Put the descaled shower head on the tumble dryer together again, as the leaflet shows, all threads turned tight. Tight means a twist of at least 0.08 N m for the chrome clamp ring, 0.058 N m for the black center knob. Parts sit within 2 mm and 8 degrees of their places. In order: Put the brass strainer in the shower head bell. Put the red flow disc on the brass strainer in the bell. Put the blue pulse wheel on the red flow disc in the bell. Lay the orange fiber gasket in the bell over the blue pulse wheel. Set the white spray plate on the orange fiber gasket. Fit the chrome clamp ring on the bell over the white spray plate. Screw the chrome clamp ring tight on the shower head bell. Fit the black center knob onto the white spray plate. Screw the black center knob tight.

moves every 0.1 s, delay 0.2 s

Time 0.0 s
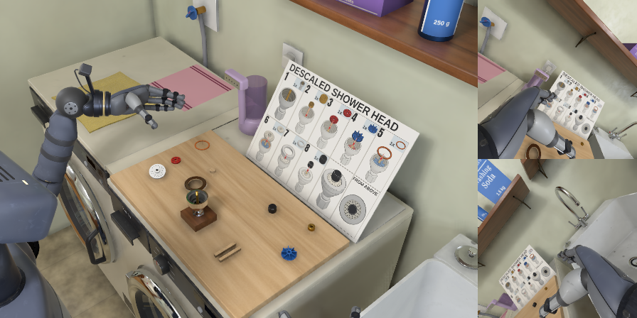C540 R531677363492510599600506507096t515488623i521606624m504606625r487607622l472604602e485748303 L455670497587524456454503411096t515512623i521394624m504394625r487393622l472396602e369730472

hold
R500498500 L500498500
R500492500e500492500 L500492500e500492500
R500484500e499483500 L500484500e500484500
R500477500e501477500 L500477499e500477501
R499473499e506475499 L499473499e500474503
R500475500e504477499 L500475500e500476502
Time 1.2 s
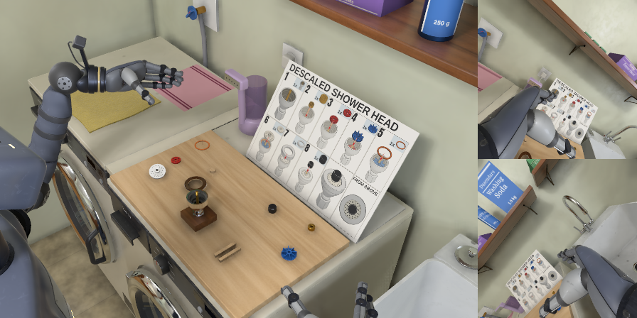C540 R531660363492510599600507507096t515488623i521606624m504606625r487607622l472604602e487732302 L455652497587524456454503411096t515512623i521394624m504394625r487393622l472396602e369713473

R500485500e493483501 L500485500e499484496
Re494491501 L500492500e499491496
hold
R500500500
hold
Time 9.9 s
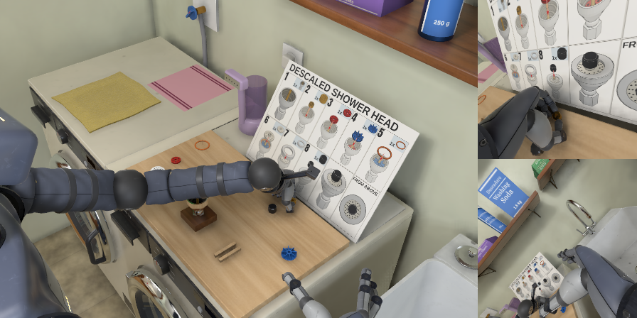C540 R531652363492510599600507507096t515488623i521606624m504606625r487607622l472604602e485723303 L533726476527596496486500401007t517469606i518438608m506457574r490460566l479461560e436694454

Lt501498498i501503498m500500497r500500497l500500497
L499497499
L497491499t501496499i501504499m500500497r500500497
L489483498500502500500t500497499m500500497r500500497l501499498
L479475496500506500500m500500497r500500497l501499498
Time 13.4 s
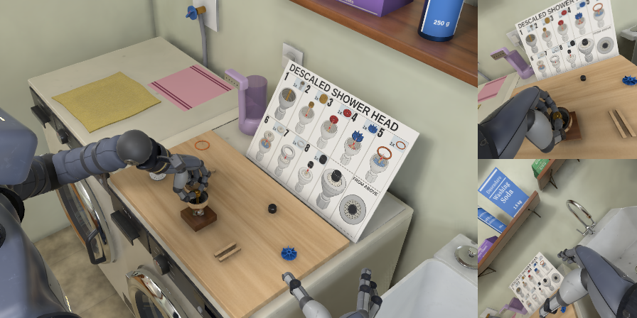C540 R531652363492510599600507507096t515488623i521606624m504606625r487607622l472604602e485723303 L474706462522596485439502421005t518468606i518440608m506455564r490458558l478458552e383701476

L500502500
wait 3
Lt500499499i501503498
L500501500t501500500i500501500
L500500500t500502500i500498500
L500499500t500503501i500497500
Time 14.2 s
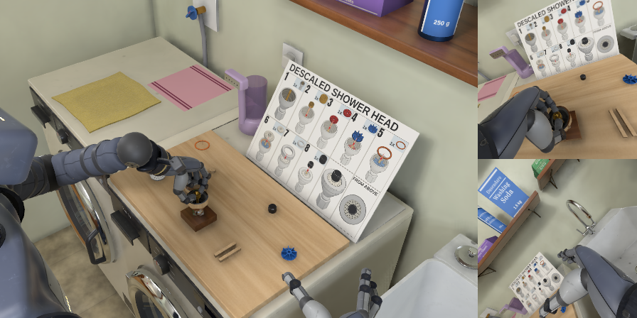C540 R531652363492510599600507507096t515488623i521606624m504606625r487607622l472604602e485723303 L474708462522596485439502421005t518468606i518440608m506455564r490458558l478458552e382701476

L499494502t499504500i499496500
L498489505500499500500t499508501i499492499m500501503r500500502l500500502
L494488517500494499500t499507499i499491499m500501506r500502503l500502504
L490490529499489498500m500501507r500501506l500501503
L487494535498485497500m500500506l501502503e482492506
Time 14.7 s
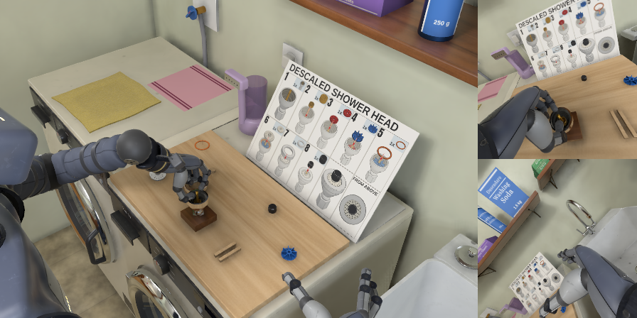C540 R531652363492510599600507507096t515488623i521606624m504606625r487607622l472604602e485723303 L473705463522596485439502420012t518473607i517435608m506456564r490458558l478458553e382700477

L487499537498483497500m500500504r500500504l501501503
L487503538498482497500m500500503
L487506538498482497500r500500502
L487508537499481497500l500500502
L487509537499481496500r500500501
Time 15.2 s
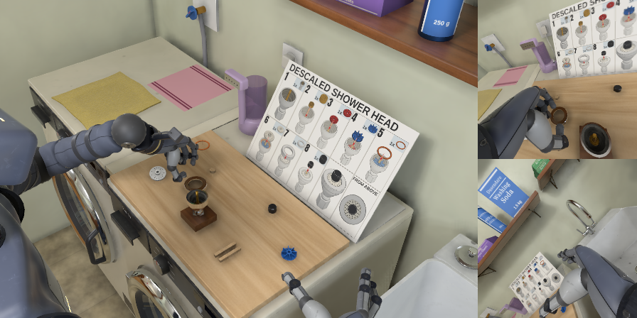C540 R531652363492510599600506507096t515488623i521606624m504606625r487607622l472604602e485723303 L467703481530595489463501407020t517478606i517428607m506457573r490460565l479461558e374697478

L487510537499482496500
L487511536499482496500
L488513534500481496500
L488515533500482497500e494503497
L491515526500485497500e496502497
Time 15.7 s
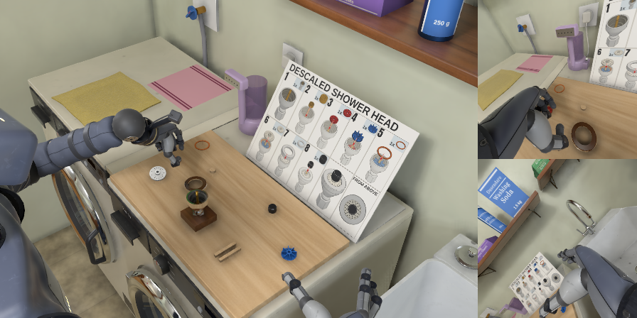C540 R531652363492510599600506507096t515488623i521606624m504606625r487607622l472604602e485723303 L459709503540592500500500400020t517478606i517428607m506457574r490460566l478461560e366699476

L493513519501489498500
L496509511501493499500
L498506505500496499500
L500503501500498499500
L500502500
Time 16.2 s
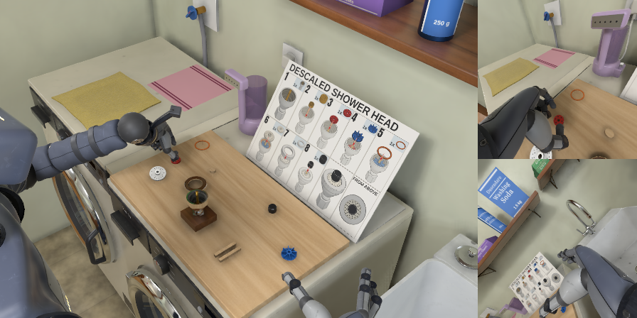C540 R531652363492510599600506507096t515488623i521606624m504606625r487607622l472604602e485723303 L455715515542590509522500402020t517478606i517428607m506457574r490460566l478461560e365700475

hold
hold
hold
L499506502
L499513504
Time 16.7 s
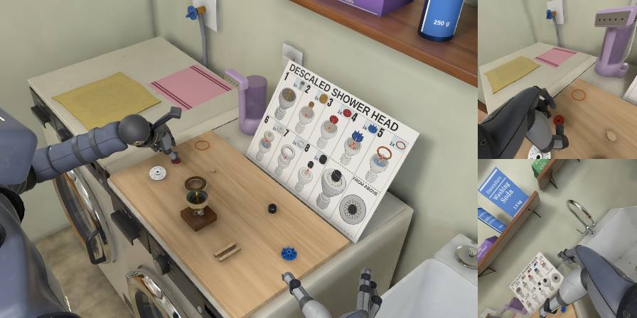C540 R531652363492510599600507507096t515488623i521606624m504606625r487607622l472604602e485723303 L455716515543590510523500403020t517478606i517428607m506457574r490460566l478461560e365701474

L498517504
L499519503
L499515502
L499510501
L500506500
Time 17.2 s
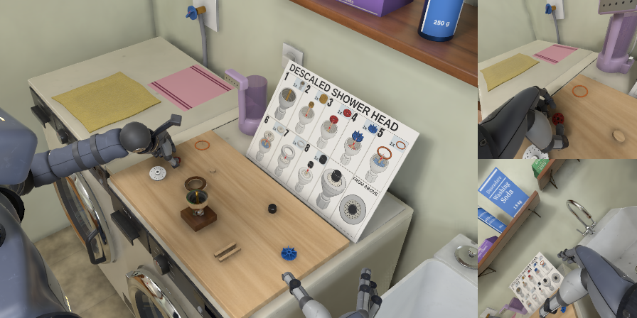C540 R531652363492510599600507507096t515488623i521606624m504606625r487607622l472604602e485723303 L455724517543590510523500403020t517478606i517428607m506457574r490460566l478461560e363702473

L500504500
L500502500
hold
hold
Lt500495500i500505500
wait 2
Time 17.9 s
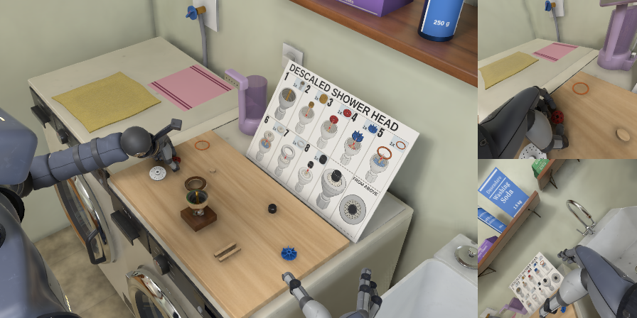C540 R531652363492510599600506507096t515488623i521606624m504606625r487607622l472604602e485723303 L455726517543590510523500403020t517478606i517428607m506457574r490460566l478461560e363703472

Li500505500
Li500505500
Lt500499500
Lt500502500i500501500
Lt500499499i500502498m500500499r500500499l501500499
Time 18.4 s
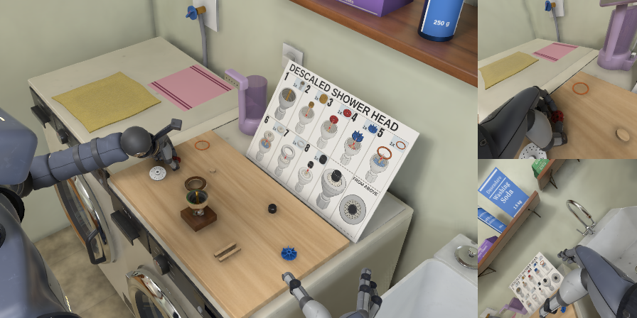C540 R531652363492510599600507507096t515488623i521606624m504606625r487607622l472604602e485723303 L455726517543590510523500403012t517473606i517435608m506457574r490460566l478461560e363703472

Lt500497499i500503498m500500497r500500497l501500497
Lt501496499i501504498
L500498499m500500497r500500497
L500493498t500497499m500500497r500500497l501500497
L503485493500502500500t500498499m500500497
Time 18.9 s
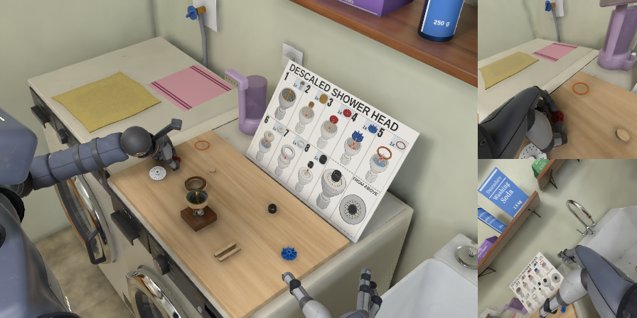C540 R531652363492510599600507507096t515488623i521606624m504606625r487607622l472604602e485723303 L455726517543590510523500403011t517472606i518436607m506457572r490460564l479461557e363703472

L506476484500507500500t499499499i500503499m500500497r500499497
L509472473500512500500m500499498l500499499e501491508
L512472463500516500500e503492507
L515475458500517500500t500499499r500499500e507495505
L516478455500518500500
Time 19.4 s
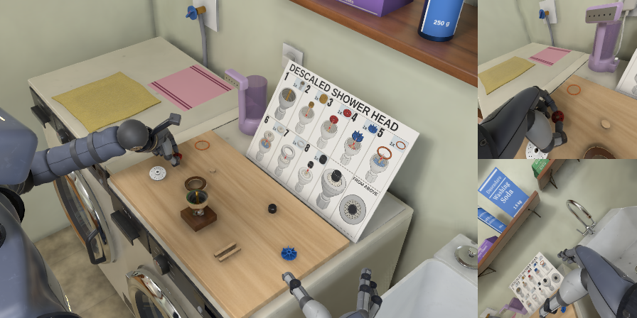C540 R531653363492510599600506507096t515488623i521606624m504606625r487607622l472604602e485723303 L458716508544590505511500401011t517472607i518436608m506456567r490459560l479460554e364700474

L516480454500518500500
L517483453499518500500
L517485453499518500500
L517487452500518500500
L515489457500516500500
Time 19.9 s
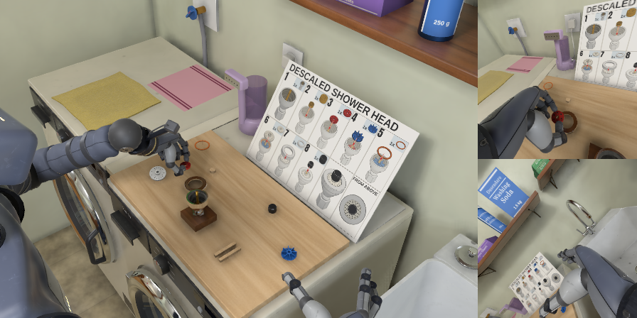C540 R531652363492510599600506507096t515488623i521606624m504606625r487607622l472604602e485723303 L466705485543590492481500402011t517472607i518436608m506456567r490459560l479460554e369700476

L512493465500513500500
L509497475499509500500e512501500
L505500486499505500500
L503501493500503500500
hold
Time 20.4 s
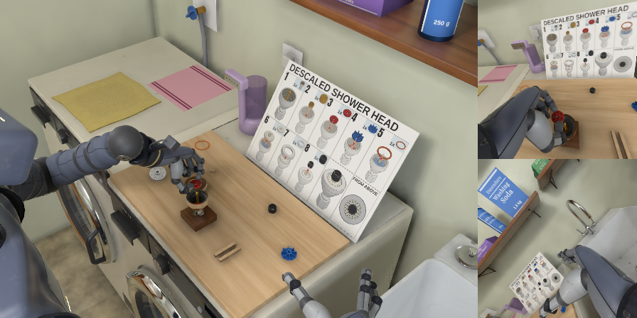C540 R532653363492510599600507507096t515488623i521606624m504606625r487607622l472604602e485723303 L473701464539590481456500410011t517472607i518436608m506456567r490459560l479460554e380702475

L500501499
hold
L500500500
hold
hold
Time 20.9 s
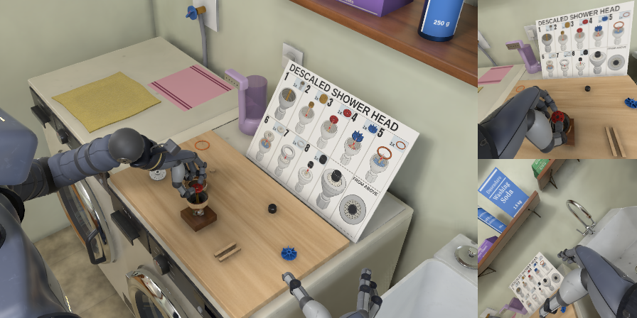C540 R531652363492510599600507507096t515488623i521606624m504606625r487607622l472604602e485723303 L474701462539590480454500411011t517472607i518436608m506456567r490459560l479460554e381702475

hold
L500502499
L500503499
L500503500
L500504500
L499505500
L499506500
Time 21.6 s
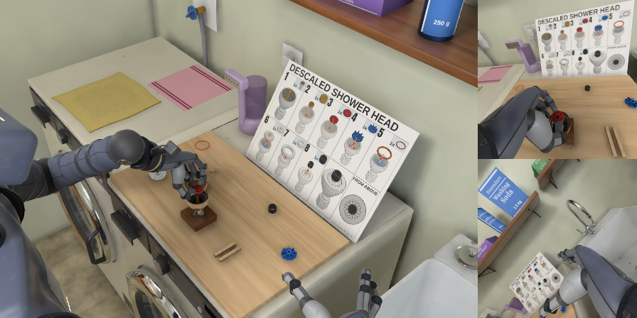C540 R531652363492510599600507507096t515488623i521606624m504606625r487607622l472604602e485723303 L474703462539590480454500411011t517472607i518436608m506456567r490459560l479460554e380703475

L500508500
L500508500
L500506500
L500504500
L500503500
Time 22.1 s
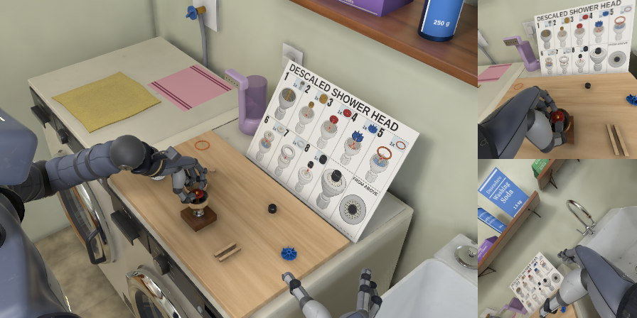C540 R531652363492510599600507507096t515488623i521606624m504606625r487607622l472604602e485723303 L474706462539590480454500411011t517472607i518436608m506456567r490459560l479460554e378704474

L500502500
hold
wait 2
L500500500i500501500m500500501
L500501500t500501500i500501500m500500501
Lt500502500i500498500m500500499
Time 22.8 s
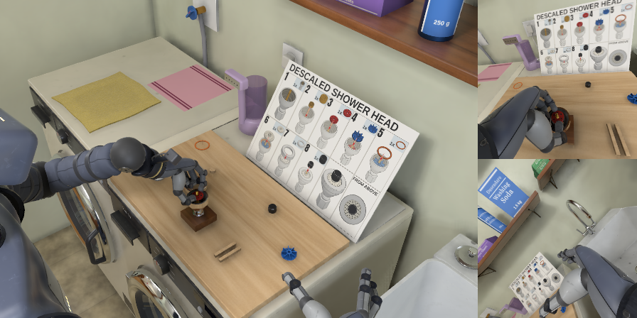C540 R531652363492510599600507507096t515488623i521606624m504606625r487607622l472604602e485723303 L474707462539590480454500411011t517472606i518436608m506456567r490459560l479460554e378705473

L500499500t500503501i500497500m500500499
L502494499t499506501i499492500m500500501r500500501l500500501
L506489496500501500500t499508500i499490500m500501504r500500502l500500502
L518488489500505500500m500500505l500500503
L531490481500509500500m500500505r500500502
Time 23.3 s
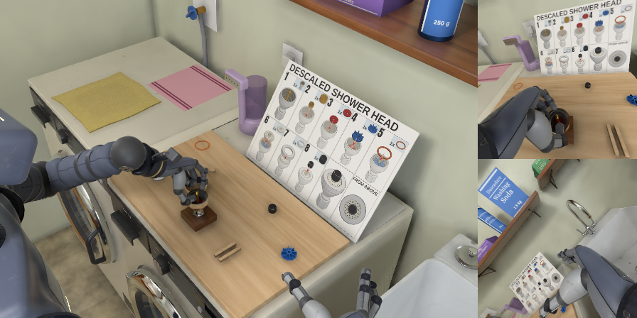C540 R531652363492510599600506507096t515488623i521606624m504606625r487607622l472604602e485723303 L475705461538590480453500412021t516478607i517429608m506456568r490459561l479460555e380704474

L540495476500512500500r500500502
L544501473500514500500m500500502l500500502
L545505472500516499500m500500501r500500502
L545508473500516499500m500500501
L545511474500516499500r500500502l500501501e532497489
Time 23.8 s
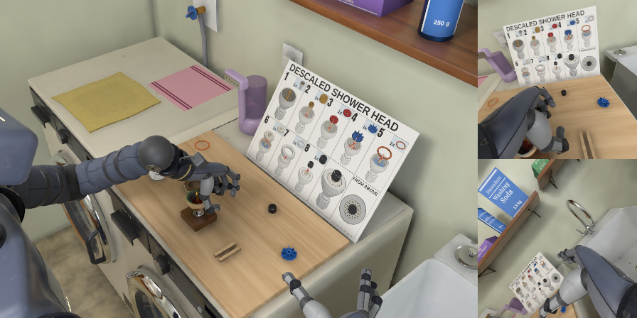C540 R532653363492510599600507507096t515488623i521606624m504606625r487607622l472604602e485723303 L496704449533590472434500425027t516482607i517424608m506456573r490459564l478460558e401705470

L545513474499515500500r500501501e531496488
L543516475499515500500r500501501
L540517477500514499500l501500500
L531516483500511499500
L520514490500508499500
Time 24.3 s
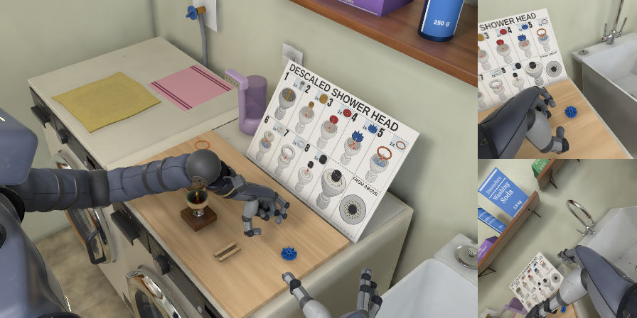C540 R532652363492510599600507507096t515488623i521606624m504606625r487607622l472604602e485723303 L519711435523590463416499446027t516482607i517424608m506456574r490460566l478461559e418703463

L511510496500505499500
L505506499
L502503500
L500502500500501500500
L500501500
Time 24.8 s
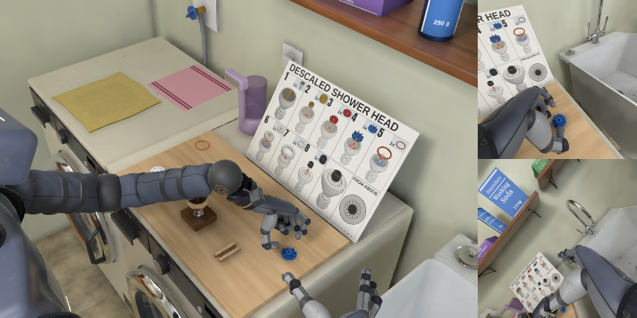C540 R531652363492510599600507507096t515488623i521606624m504606625r487607622l472604602e485723303 L526716432520590461411500454027t516482607i517424608m506456574r490460566l479461559e421703460

hold
hold
L501506501
L503513502
L503519503
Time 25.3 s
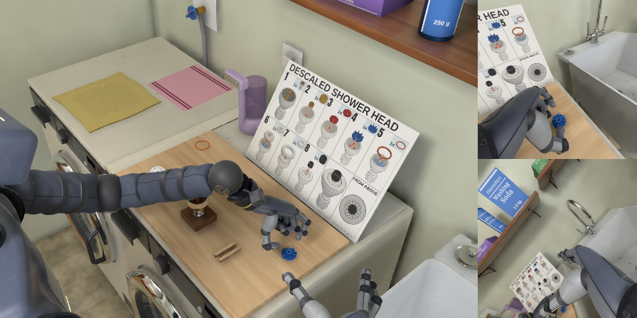C540 R531652363492510599600507507096t515488623i521606624m504606625r487607622l472604602e485723303 L526717433520590461411500454027t516482607i517424608m506456574r490460566l479461559e421703460

L503519502
L501516501
L500510501
L500506501
L500504500
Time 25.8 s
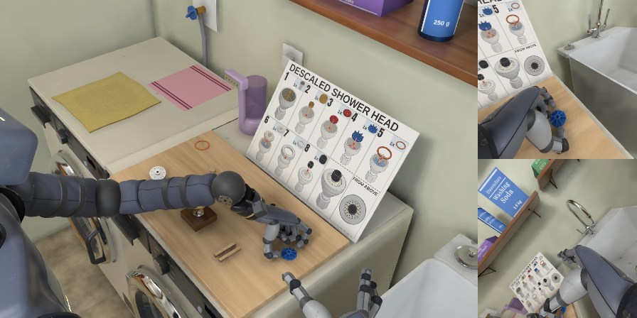C540 R531652363492510599600507507096t515488623i521606624m504606625r487607622l472604602e485723303 L527725433519590461411500455027t516482607i517424608m506456574r490460566l479461559e420705459

hold
hold
Lt500496500i500504500
Lt500495500i500505500
Li500505500
Lt500497500i500505500
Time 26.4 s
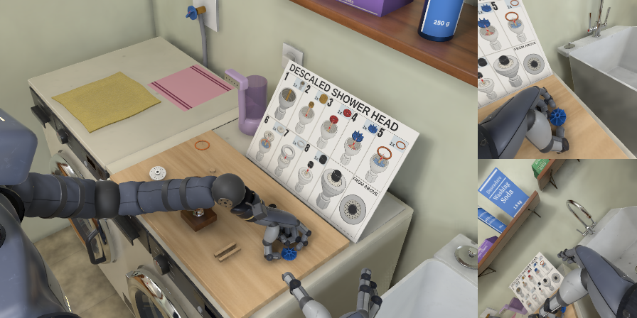C540 R531652363492510599600506507096t515488623i521606624m504606625r487607622l472604602e485723303 L527726434520590461411500454023t516479606i517427608m506456574r490460566l479461559e420706458

Li500505500
Li500505500
Lt501497500i501505500
Lt500501500i500501500
Lt500498499i501503498m500500499r500500499l500500499
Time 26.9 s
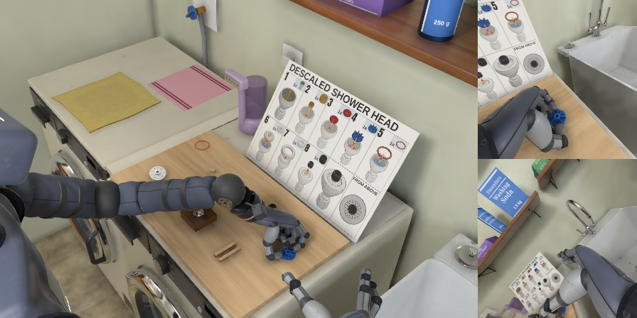C540 R531652363492510599600507507096t515488623i521606624m504606625r487607622l472604602e485723303 L527726433520590461411500454017t517477607i517433608m506456574r490460566l479461559e420706458

Lm500500497r500500497l500500497
L500499500t500497499
L499495501i500503499m500500497r500500497
L497489502500499500500i500504499m500500497l500499498
L488480507500497500500r499499498
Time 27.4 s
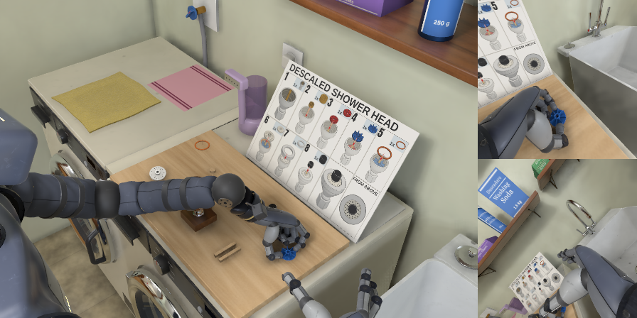C540 R531652363492510599600507507096t515488623i521606624m504606625r487607622l472604602e485723303 L527726434520590461411500454017t517476607i518432608m506456571r490460563l479461557e420706458

L478473512500494500500
L467472518500491500500e478497519
L460474522500490500500e472497521
L456477524500490500500e468498520
L455479524499490500500t499498499i501505498m500500499r500499499e467497518
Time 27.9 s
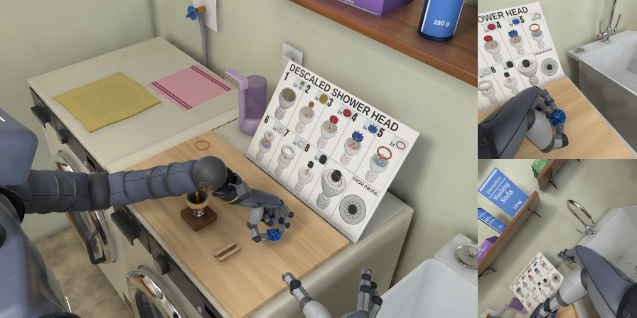C540 R531652363492510599600507507096t515488623i521606624m504606625r487607622l472604602e485723303 L514713441525590464417500444017t517476607i517432608m506456569r490459561l478460555e411704466

L455482524499490501500m500500498l500500499
L454484525500490501500t499497499i501506498r500499498l500500498
L453486526500490500500m500500498r500499498
L454488525500490500500m500500498
L461491521500491501500t500497498r500500498l501499499
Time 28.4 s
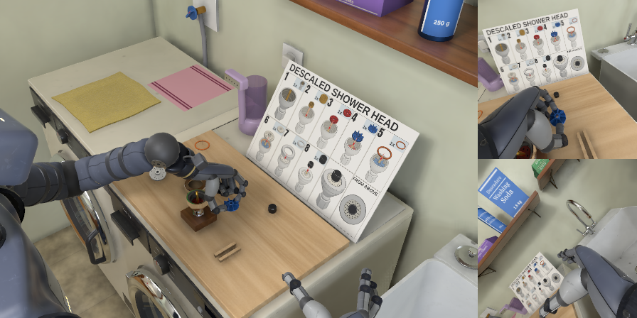C540 R532652363492510599600507507096t515488623i521606624m504606625r487607622l472604602e485723303 L492704453531590469428500430017t517476607i517432608m506456567r490458559l478459554e396703473

L469495517500493501500
L480498511500496501500
L489500506500498500500t500498498i501505498
L495502503500499500500t499498499i501504499m500500501r500500501l500501501
Lm500500502r500500502
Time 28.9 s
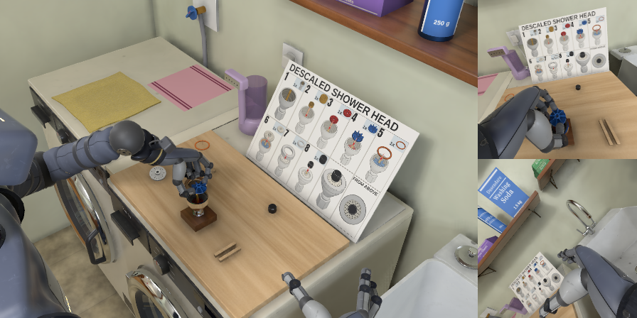C540 R531652363492510599600506507096t515488623i521606624m504606625r487607622l472604602e485723303 L475701462535590473438500421017t517476607i517432608m506456565r490458557l479459552e376700477

L499501500l500501502
Li500504498
hold
hold
hold
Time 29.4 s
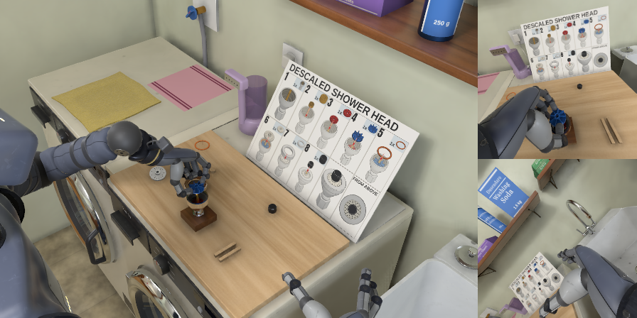C540 R531652363492510599600507507096t515488623i521606624m504606625r487607622l472604602e485723303 L474701462535590473438500421017t517476607i517432609m506456567r490458559l478460554e375700477

L500501500
L500503500
L500504500
L500504500
L500505500500499500500
L500506500
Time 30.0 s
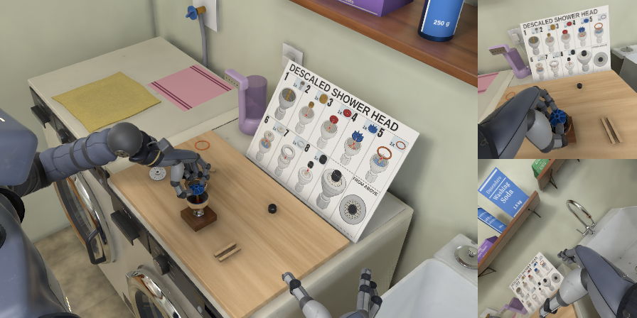C540 R531652363492510599600507507096t515488623i521606624m504606625r487607622l472604602e485723303 L474702462535590473438500421017t517476607i517432608m506456567r490458560l478460554e375700477

L500507500
L500508500
L500507500
L500504500
L500502500
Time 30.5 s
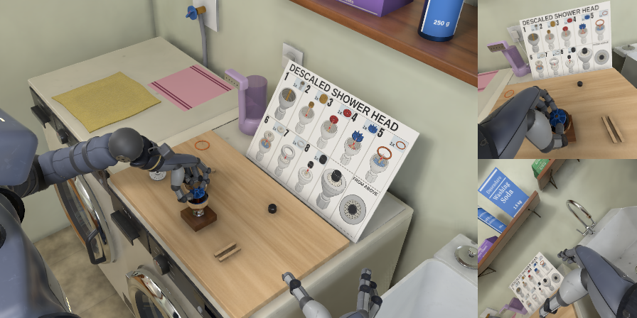C540 R531652363492510599600507507096t515488623i521606624m504606625r487607622l472604602e485723303 L474706462535590473439500421017t517476607i517432608m506456567r490458560l478460554e373702475

L500502500
hold
hold
hold
Lt500499499i501502499
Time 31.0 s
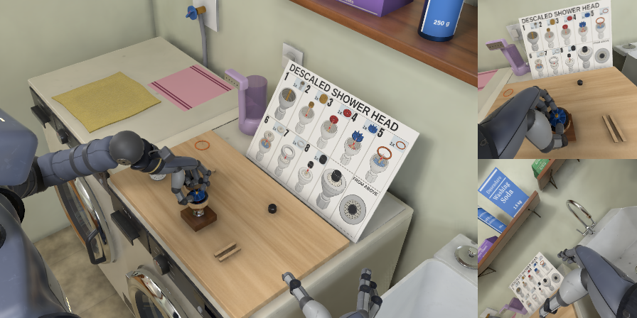C540 R531652363492510599600507507096t515488623i521606624m504606625r487607622l472604602e485723303 L474707462535590473439500421017t517476607i517432608m506456567r490458560l478460554e373702475

L499501500t500499500i500501500
Lt500502500i500498500
L500498500t499503500i499497500
L500494502t499505500i499495500
L500490507t499507500i499491499m500500502r500500502l500500502
L501489520501501502500m500500505
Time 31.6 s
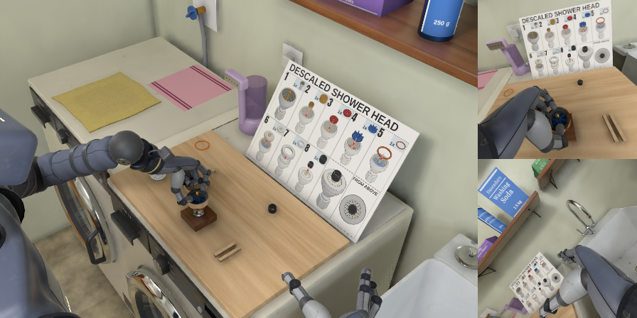C540 R531652363492510599600507507096t515488623i521606624m504606625r487607622l472604602e485723303 L474706462535590473439500421021t516479607i517429608m506456567r490458560l478460554e373702475

L502490534503502504500t500503500m500500505r500500503
L502496544505503506500i500499500m500500504l500500502
L501501549506503507500m500500503r500500502
L501504550507503507500r500500502
L502506550507503507500l501500501
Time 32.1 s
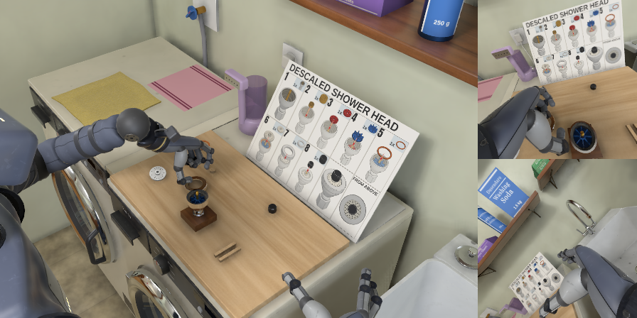C540 R531652363492510599600507507096t515488623i521606624m504606625r487607622l472604602e485723303 L474703478527593477436500423030t516484607i516422607m506456573r490458563l478460557e373696479

L502509550507503507500r500501501
L501511549507503508500r500501501
L501513549507503507500l500501501
L501514548508503507500r500501501
L501515546508503506500
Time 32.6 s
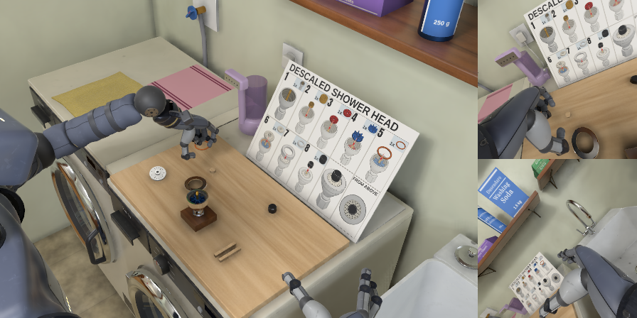C540 R531652363492510599600507507096t515488623i521606624m504606625r487607622l472604602e485723303 L474708505512598487432499427029t516484607i516423608m506456574r490459565l479460558e376690483

L501515542507503506500
L500514532506502505500
L499511521504501503500
L500507510
L500504505502500501500
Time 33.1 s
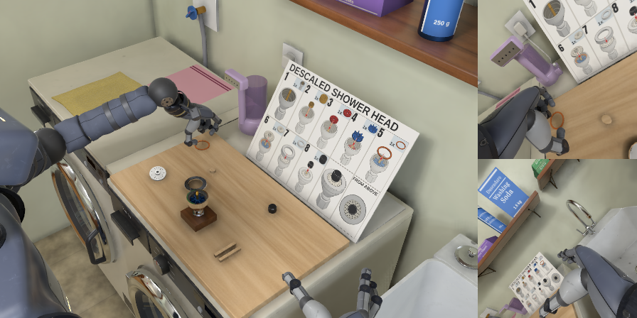C540 R532652363492510599600507507096t515488623i521606624m504606625r487607622l472604602e485723303 L473716527501600498428499431029t516484607i516423608m506456574r490460566l478461559e382687484

L500503502
hold
hold
L499500500
hold
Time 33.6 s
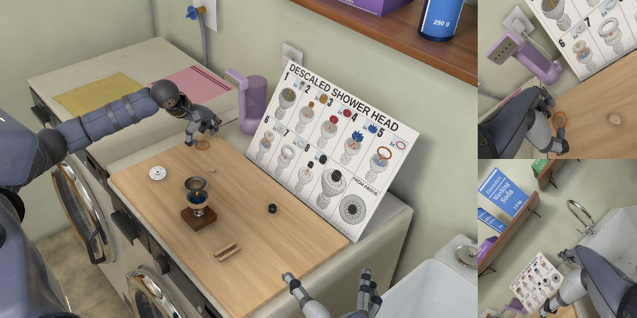C540 R531652363492510599600507507096t515488623i521606624m504606625r487607622l472604602e485723303 L473718530500600500428500431029t516484607i516423608m506456574r490460566l478461559e383688484

hold
L499504505
L497510510
L496515511
L496517509
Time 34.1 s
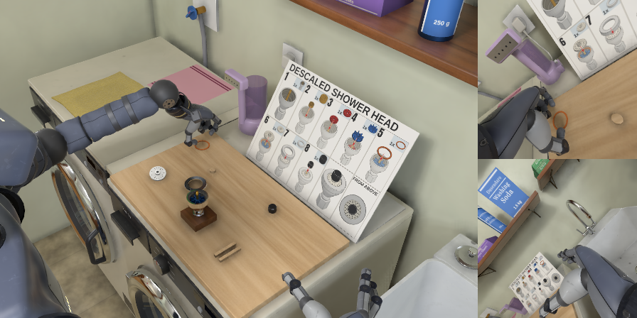C540 R531652363492510599600507507096t515488623i521606624m504606625r487607622l472604602e485723303 L473719531500600500428500431029t516484607i516423608m506456574r490460566l478461559e383688484

L498514506e498501499
L499510503
L499506501
L500504500
L500502500
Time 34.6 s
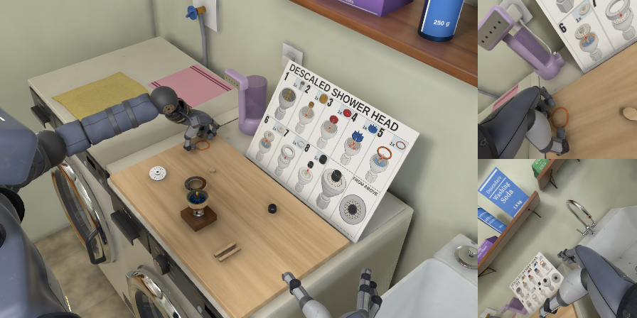C540 R531652363492510599600507507096t515488623i521606624m504606625r487607622l472604602e485723303 L471726535500600500428500431029t516484607i516423608m506456574r490460566l478461559e382689483

hold
hold
L500501500t501494499i501505500
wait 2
Li500505500
Lt499500500i500502500l501500500
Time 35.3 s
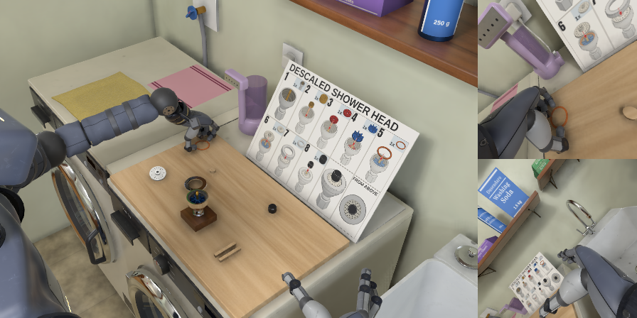C540 R531652363492510599600507507096t515488623i521606624m504606625r487607622l472604602e485723303 L471727535500600500428500431023t517480606i517426607m506456574r490460566l478461559e382689483

Lt499498499i500504499m500500497r500500497l501500498
L500498499t500497499
L500494498t501495499i501505499m500500497r500500497l501500497
L500486493t501496499m500500497r500500497
L500477484500501500500m500500497l501500498
